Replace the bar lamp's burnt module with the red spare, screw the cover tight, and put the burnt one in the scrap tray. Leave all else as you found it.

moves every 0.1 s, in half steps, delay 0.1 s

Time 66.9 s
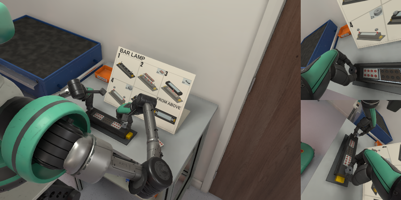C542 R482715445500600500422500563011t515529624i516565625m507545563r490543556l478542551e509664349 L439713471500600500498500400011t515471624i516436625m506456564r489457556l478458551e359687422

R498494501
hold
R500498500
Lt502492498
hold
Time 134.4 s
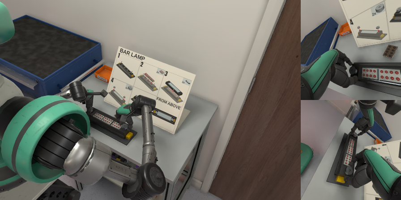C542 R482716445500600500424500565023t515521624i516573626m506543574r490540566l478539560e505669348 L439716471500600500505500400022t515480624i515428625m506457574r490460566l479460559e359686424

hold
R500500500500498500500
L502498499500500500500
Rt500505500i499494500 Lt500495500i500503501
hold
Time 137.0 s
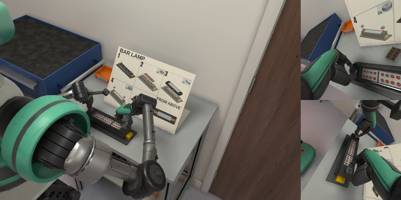C542 R482716445500600500421500561009t515529624i515561625m507545563r490543556l478541551e505669350 L439716471500600500512500401009t516471624i515438625m507455563r490458556l478458551e361686425

R501498498500502500500 L499498498500502500500
R501498498500514500500 L499498498500516500500
R501498498500530500500 L499498498500530500500
R499498498500538500500 L499498496500538500500
R500498500500540500500 L499498496500540500500
R502498499502540499500 L499498498500540500500
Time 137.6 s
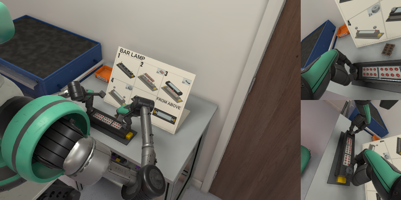C542 R481716445500600499434500575009t514529624i515562626m507545563r490543556l478542551e504669346 L439716471500600500492500400009t517470624i515438625m507455563r490457556l478458551e356686426

R502498499502538499500 L499498498500538500500t500466485i507534483
R501498498502526499500 L499496498500526500500
hold
hold
hold
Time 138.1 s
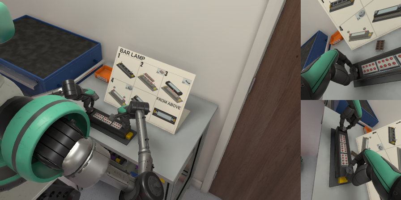C542 R482716445500600500452500588009t514529624i515562626m507545563r490543556l478542551e503671341 L439716471499600500471500404009t518470624i515437626m507455563r490457556l478458551e350684429

R499498498500520500500 L499498498499510498500
R500498500499540498500 L499498498500520500500t498466485i507535482
R499498498499552498500 L499498498500524500500
R501498498500552500500 L499498498500524500500
R501498498500552500500 L499498498500524500500
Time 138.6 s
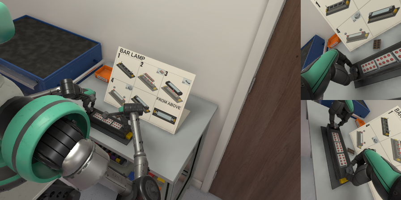C542 R482716445500600500477500597009t514530624i515562626m507545563r490543556l478542551e501673339 L439716471500600500460500408009t518470624i515437626m507455563r490457556l478458551e347683430

R501498498500552500500 L499498498500526500500
R499498498500554500500 L499496498500526500500
R501498498500550500500 L499496498499524498500t497466485
R501498498499532498500 Le485488513
R501498498499514498500
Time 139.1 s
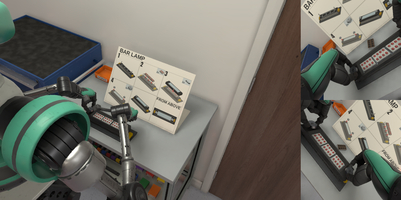C542 R482716445499600500520500598009t512530624i516562626m507545563r490543556l478542551e493679338 L439716471500600500442500418009t519470624i515437626m507455563r490457556l478458551e342680433

Rt509533486m500500499 L501498498500502500500t495466485
hold
hold
R501498498500512500500 L499496498500508500500
R501498496500524500500 L499496498500514500500
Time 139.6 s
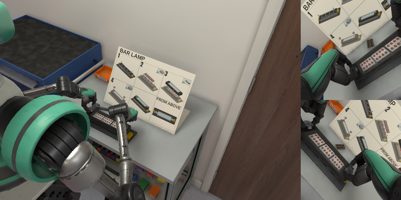C542 R482716445500600500524500597009t512529624i516561626m507545562r490543556l478542551e491680338 L439716471500600500442500419009t519470624i515437626m507455563r490457556l478458551e342679434

R501498496499532498500t509534485 L499496498502518499500
R499498496499532498500 L499496498502518499500t494466485i507536482
R499498496500532500500 L499496498500518500500
R499498496500532500500t510533485 L499498498500518500500
R501498496498532499500 L499498498500518500500
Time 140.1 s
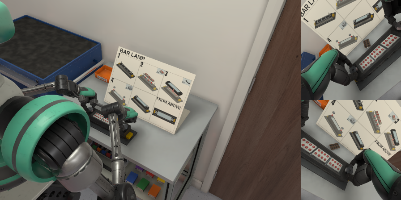C542 R482716445499600501549500587008t511530624i516562626m507545562r490543556l478542551e485683340 L439716471500600500431500427009t519470624i515437626m507455563r490457556l478458551e339678436

R501498496498532499500t512533485 L499496498500516500500
Lt493467485i507536481
R499498496500508500500 L499498498500506500500
hold
Rt513533485i506467483 Lt492466485
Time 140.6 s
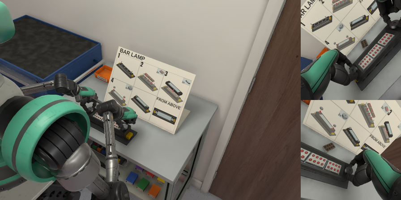C542 R482716445500600501563499578008t511530624i516562626m507545562r490543556l478542551e480685342 L439716471500600500426500433009t519470624i515437626m507455563r490457556l478458551e338676437

hold
R499498496498508501500 Lt495482494i504520493
R499498496498522501500 Lt501500500i500501500
R499498496498532501500t514534485 Lt500501500i500499500
R499498496498536501500 Lt499501500i499499500
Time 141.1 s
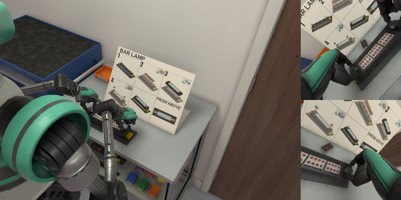C542 R482716445500600501570500572009t512530624i516562626m507545562r490543556l478542551e478686343 L439716471500600500425500433011t520472625i515436626m507455563r490457556l478458551e338676437

R497498497498530501500 Lt499502500i500499500
Lt499502500i500498500
Lt497507500i500493499m500501504r500502504l501502502
Lt497505500i500494499l500501503
Rt515534485i506467484 L499498498t497503500i500497500m500502507r500502507l500502506
